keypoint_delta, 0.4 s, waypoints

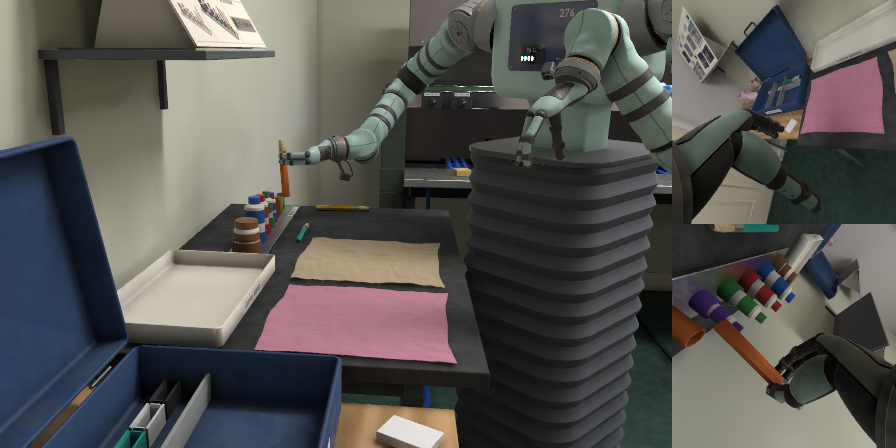R -124 257 1536, -97 10 24, -24 -6 -97, 13, tips 13 27 104, 18 52 105, 3 52 105. L 313 155 952, 0 100 0, 77 0 64, 81, tips 13 10 103, 18 -89 104, 3 -90 105. Base. Camera 413, 0 26 96, 100 0 0

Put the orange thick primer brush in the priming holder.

R479513521491478470500483494t501513495i500491497m500495498 L500500500 B500500500
